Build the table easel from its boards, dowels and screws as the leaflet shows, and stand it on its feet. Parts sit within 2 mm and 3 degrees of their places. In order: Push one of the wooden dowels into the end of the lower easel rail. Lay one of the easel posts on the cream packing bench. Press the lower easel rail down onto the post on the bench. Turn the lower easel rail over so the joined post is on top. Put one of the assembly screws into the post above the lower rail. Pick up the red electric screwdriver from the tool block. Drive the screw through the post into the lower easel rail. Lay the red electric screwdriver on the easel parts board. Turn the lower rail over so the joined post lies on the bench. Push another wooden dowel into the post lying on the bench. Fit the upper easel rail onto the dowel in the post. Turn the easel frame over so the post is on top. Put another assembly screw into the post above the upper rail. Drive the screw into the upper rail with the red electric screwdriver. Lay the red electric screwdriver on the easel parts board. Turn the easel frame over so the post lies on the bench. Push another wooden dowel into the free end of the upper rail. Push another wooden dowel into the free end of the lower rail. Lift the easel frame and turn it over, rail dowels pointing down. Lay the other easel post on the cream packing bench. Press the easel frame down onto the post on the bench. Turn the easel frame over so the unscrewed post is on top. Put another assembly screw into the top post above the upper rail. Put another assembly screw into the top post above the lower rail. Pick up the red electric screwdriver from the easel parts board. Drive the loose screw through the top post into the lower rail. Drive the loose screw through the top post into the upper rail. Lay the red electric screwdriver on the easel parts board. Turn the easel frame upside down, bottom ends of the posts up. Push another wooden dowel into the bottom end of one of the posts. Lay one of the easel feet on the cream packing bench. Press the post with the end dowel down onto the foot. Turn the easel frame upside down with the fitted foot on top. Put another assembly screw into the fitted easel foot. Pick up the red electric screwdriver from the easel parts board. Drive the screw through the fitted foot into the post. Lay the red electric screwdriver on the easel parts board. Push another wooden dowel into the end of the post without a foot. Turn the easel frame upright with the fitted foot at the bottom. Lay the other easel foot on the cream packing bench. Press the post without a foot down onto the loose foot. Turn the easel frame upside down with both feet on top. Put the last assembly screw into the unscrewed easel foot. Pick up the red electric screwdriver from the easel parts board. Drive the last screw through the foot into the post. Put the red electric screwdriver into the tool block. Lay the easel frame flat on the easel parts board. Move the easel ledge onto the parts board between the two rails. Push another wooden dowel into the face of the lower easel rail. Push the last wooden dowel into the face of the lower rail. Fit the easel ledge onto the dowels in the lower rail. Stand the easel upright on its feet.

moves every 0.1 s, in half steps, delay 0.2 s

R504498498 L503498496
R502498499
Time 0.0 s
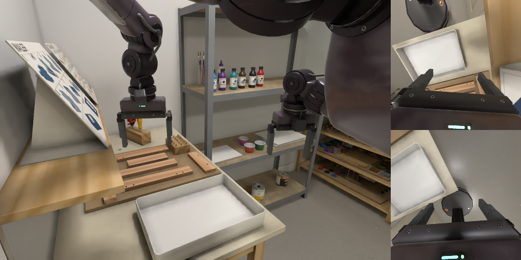C521 R575580403500600500600500507110e621555330 L470566389500600500400500493110e453460325

R499494507504498500500
R496486518513498500500
R492476531520496499500
R487466543527494499500
R480456553534492500500
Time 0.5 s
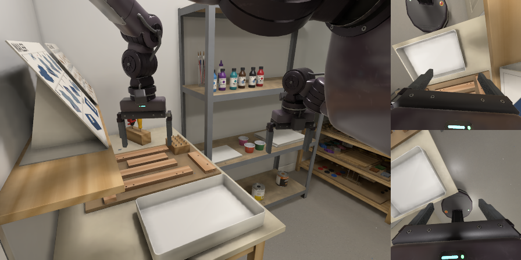C521 R574578406501600506600499509110e622555333 L470566389500600500400500493110e453460325

R472446558541488501500e519488544
R465436562544486502500
R456426559548482504500
R449420554550478505500
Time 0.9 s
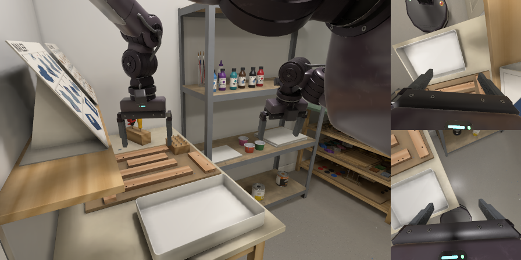C521 R568568418499594533599496516110e627552342 L470566389500600500400500493110e453460325

R444420543550474505500
R439424530548468506500
R439432516544462506500e543450565
R442446501536460504500e545440569
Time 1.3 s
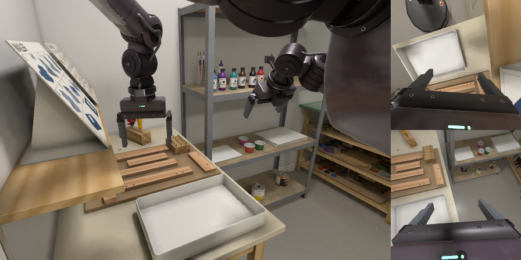C521 R556551429487576564595491530110e637545356 L470566389500600500400500493110e453460325

R451468488528458501500e551432563
R466490475519456497500e557426556
R486508469510458493500e558420551
R508518469502462490500e554414542
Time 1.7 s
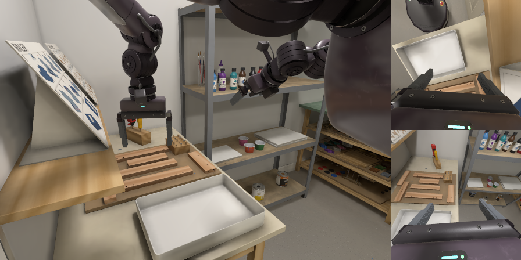C521 R543542429464557574582482554110e648530370 L470566389500600500400500493110e453460325

R526514473497468486500e551410537
R540506477498474483500e544408529
R547500482498480483500e539406522
R557498484495484482500e539410514
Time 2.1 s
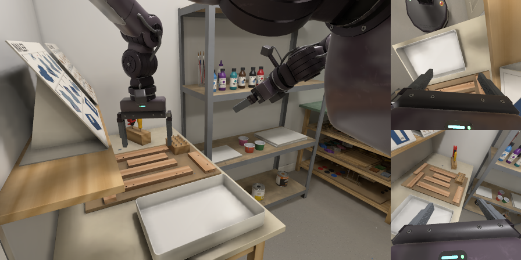C521 R546544423451560564563474573110e660510378 L470566389500600500400500493110e453460325

R570498486492488481500e538410503
R579500488490494481500e537412497
R587500490490500481500e536418490
R590498491488504481500e532422488
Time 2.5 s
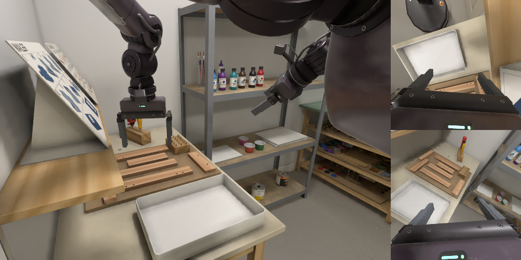C521 R559545421454569556551469580110e669491379 L470566389500600500400500493110e453460325

R592496490486508482500e528428481
R593496487484510483500e526438477
R591494484485512485500e526444473
R586492484486514487500e524450472
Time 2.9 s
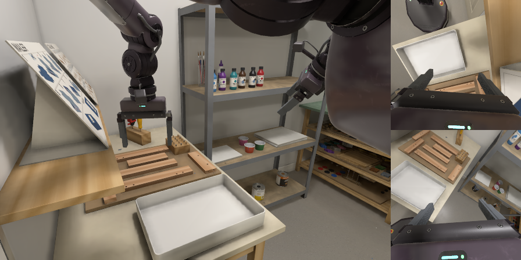C521 R579544419466579551550469581110e677475375 L470566389500600500400500493110e453460325

R578490481487516489500e520458474
R571490481488516490500e518464475
R563492483489514492500e517470476
R554492483490512494500e513476477
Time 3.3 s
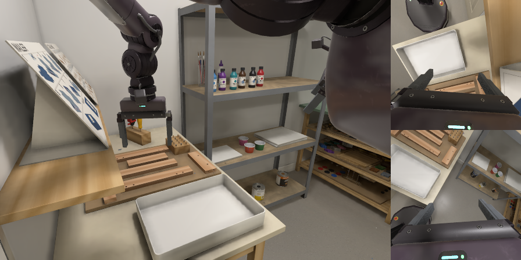C521 R597543416479587545556473578110e683465368 L470566389500600500400500493110e453460325

R545492483491512496500e510480481
R537492485494510497500e508484485
R527496488496508497500e504490491
R518498491496506497500e503494496
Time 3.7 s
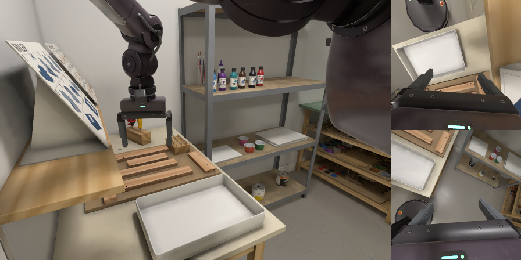C521 R608541413486590541562476575110e686461363 L470566389500600500400500493110e453460325

R510498493e500498500
Re498498501
hold
hold
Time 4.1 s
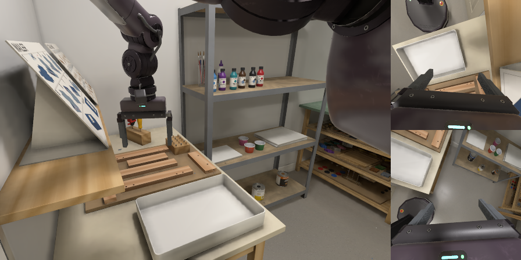C521 R611541412489591539564476573110e687460362 L470566389500600500400500493110e453460325

hold
hold
R504498498
R504498495
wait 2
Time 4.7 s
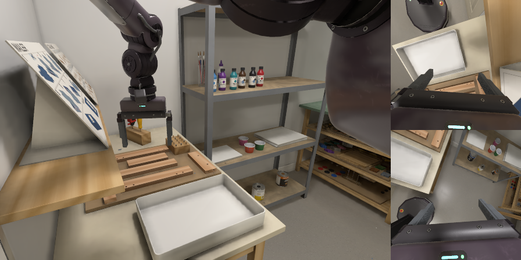C521 R611541411489591539564476573110e687460361 L470566389500600500400500493110e453460325

hold
B501497502
B504491507
B508484513
B511476520
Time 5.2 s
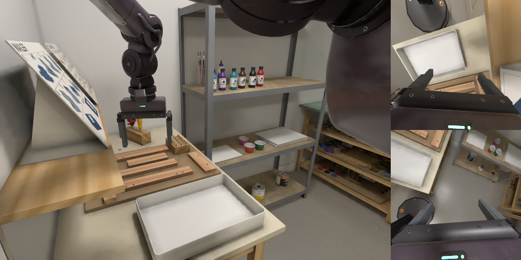C521 R611540412489591539564476573110e688460363 L470566388500600500400500492110e454460325

L508496503 B514468525
B518461531
B521456535
B524451540
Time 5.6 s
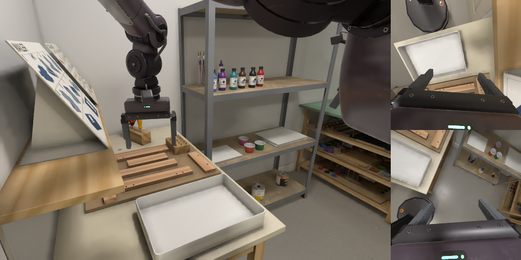C521 R615541420487591538559476577110e696460378 L475566387500600500401500486110e465460323

B526446543
B528443547
B529441549
B530439550
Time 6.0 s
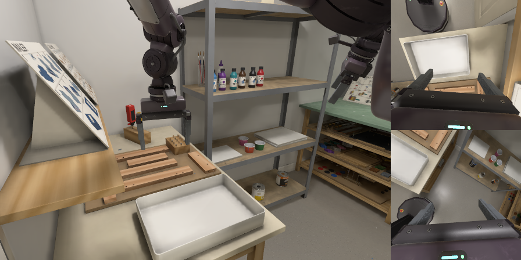C521 R620541436482591536549476584110e705460406 L485566387500600500404500473110e484460321

B531437550
B530438550
B529440549
B528442547
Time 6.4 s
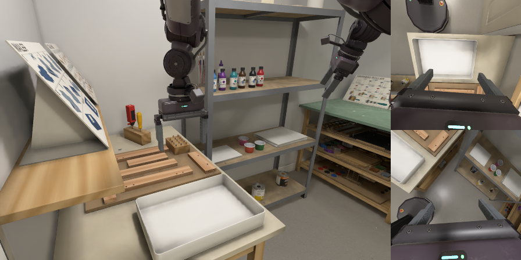C521 R623541457476591533535476591110e711460441 L497565387500600500409500459110e506460322

B527445544
B525450541
B522455537
B519460533
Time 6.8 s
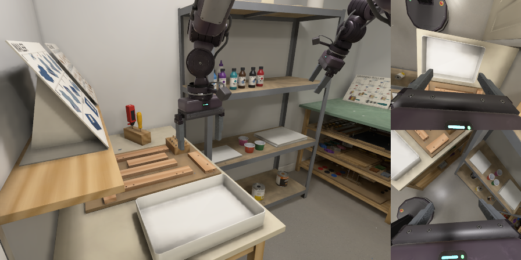C521 R623541477472591529522476595110e712460472 L509565390500600500416500446110e526460326

B516466528
B512473522
B509480515
B505488509
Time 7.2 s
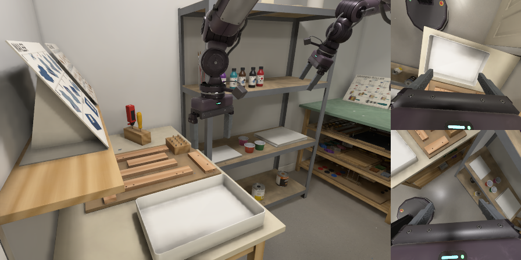C521 R621541490469591526513477596110e711460492 L516565392500600500421500438110e538460329

B502495504
B505496505
B512490512
B520483521
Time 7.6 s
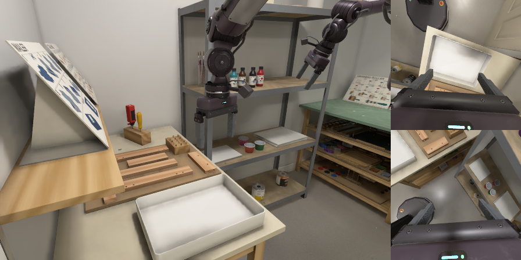C521 R620541493468591526510476597110e710460497 L518565393500600500423500437110e541460331

B528476529
B535470535
R505502509498500501500 B540466540
B544464544
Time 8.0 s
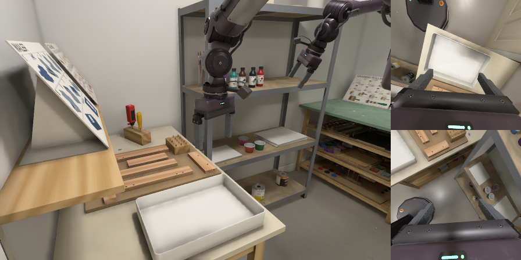C521 R611540502467591524503476597110e700460515 L516565394500600500428500431110e544460337

B546462546
B547461548
B547462547
B545464545
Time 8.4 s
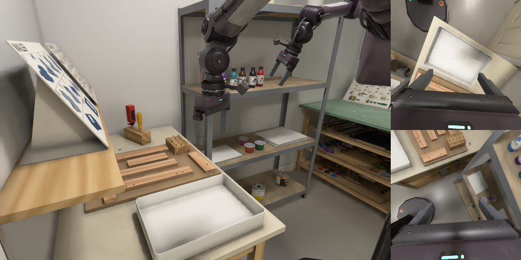C521 R594541520464591518490477597110e679460545 L515565401500600500438500422110e551460346

B541467541
B535470536
B529475530
B523481523
